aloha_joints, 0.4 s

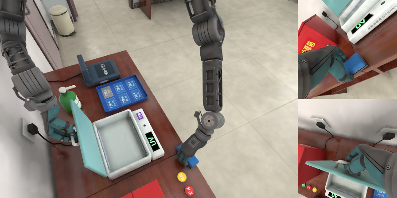R joints 23 27 -41 98 33 -74 124, 534 -82 251, 17 76 -63, 32 -64 -70, 0, tips 16 48 121, 23 55 124, 5 42 119, -10 43 56. L joints 20 31 -35 46 92 -35 -95, 525 353 24, 17 11 -98, -55 83 0, 44, tips 15 -16 125, 21 -75 126, 4 -75 126, -13 -75 122. Torso joints 594. Base. Camera 771 172 809, -58 0 -81, -1 100 1
[0.355, 0.545, -0.603, 0.804, 1.609, -0.614, -1.659, 0.46, 0.015, -0.016, 0.125, 0.021, -0.075, 0.126, 0.004, -0.075, 0.126, -0.013, -0.075, 0.122, 0.393, 0.480, -0.721, 1.715, 0.570, -1.290, 2.160, 0.00, 0.016, 0.048, 0.121, 0.023, 0.055, 0.124, 0.005, 0.042, 0.119, -0.010, 0.043, 0.056, 0.594, 0.000, 0.000, 0.000]

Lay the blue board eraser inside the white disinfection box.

[0.336, 0.586, -0.617, 0.887, 1.580, -0.611, -1.581, 0.27, 0.020, -0.064, 0.106, 0.020, -0.045, 0.116, 0.005, -0.058, 0.120, -0.012, -0.068, 0.120, 0.387, 0.478, -0.722, 1.718, 0.556, -1.285, 2.175, 0.00, 0.019, 0.083, 0.097, 0.018, 0.032, 0.111, 0.005, 0.043, 0.123, -0.010, 0.044, 0.056, 0.594, 0.000, 0.000, 0.000]
